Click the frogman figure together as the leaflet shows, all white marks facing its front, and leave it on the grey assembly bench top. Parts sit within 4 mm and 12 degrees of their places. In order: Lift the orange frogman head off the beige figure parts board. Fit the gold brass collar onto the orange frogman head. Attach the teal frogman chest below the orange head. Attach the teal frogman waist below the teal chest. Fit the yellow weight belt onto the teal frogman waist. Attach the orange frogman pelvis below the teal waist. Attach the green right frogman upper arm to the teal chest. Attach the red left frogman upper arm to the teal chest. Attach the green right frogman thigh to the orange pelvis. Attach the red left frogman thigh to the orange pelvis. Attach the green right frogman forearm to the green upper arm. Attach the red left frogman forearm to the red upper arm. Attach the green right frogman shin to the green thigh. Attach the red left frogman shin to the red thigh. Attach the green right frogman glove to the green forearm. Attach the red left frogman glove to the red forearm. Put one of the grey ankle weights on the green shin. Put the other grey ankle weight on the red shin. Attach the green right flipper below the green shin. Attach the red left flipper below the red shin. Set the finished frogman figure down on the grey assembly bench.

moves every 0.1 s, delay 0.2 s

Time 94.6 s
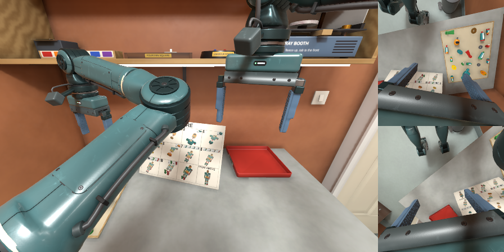C525 R531529322501600500409501540110e575489261 L428556355500600499408500540110e491517318 E524524

B509503497
hold
hold
hold
hold
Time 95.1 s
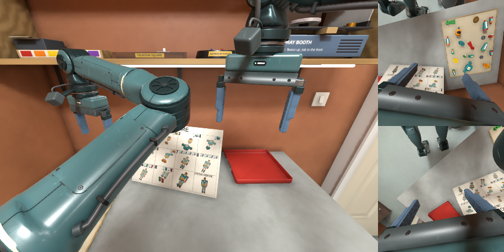C525 R531529322501600500409501540110e575489262 L428555355500600499408500540110e491517319 E524524

hold
hold
E501501
E514512
E540534
E568558
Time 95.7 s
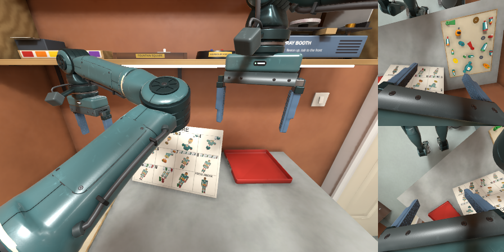C525 R531529322501600500409501541110e575489262 L428555355500600499408500540110e491517319 E524524

E583571
E576566
E550543
hold
hold
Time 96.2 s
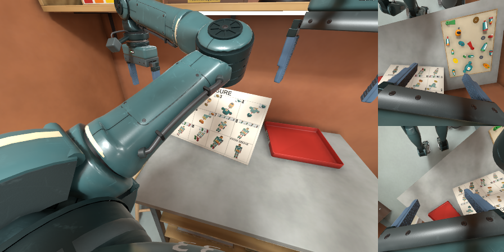C538 R555525313501600500423501563110e581484243 L464551372500600499422500563110e515513320 E540538

hold
hold
hold
hold
R500503501500501502460 L492504498498498503460
R499508502501503504500 L482508495495496508460
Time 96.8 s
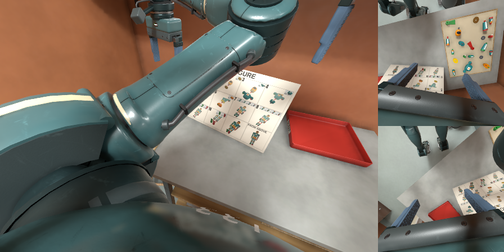C544 R564523307501600500431501573110e582482234 L482549377500600499431500572110e526511319 E547544

R499516504502506509500 L468513490491493513460
R498524506503509515500 L455515485487490519460
R498531508503511519500 L441512477483486526460
R498535509502513521500 L431506470480484531460e490538525
R498535509502513522500 L429495464478482534460e486539525
